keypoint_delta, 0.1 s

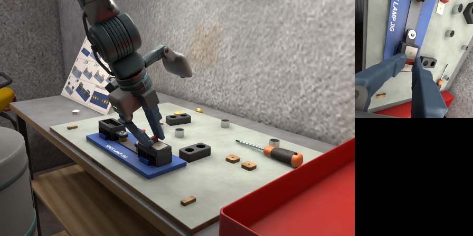R -48 270 723, 27 90 34, 71 -42 56, 19. Base. Camera 362, 0 30 95, 100 0 0

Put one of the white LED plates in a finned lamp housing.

R505500507494502487488510484 B500500500
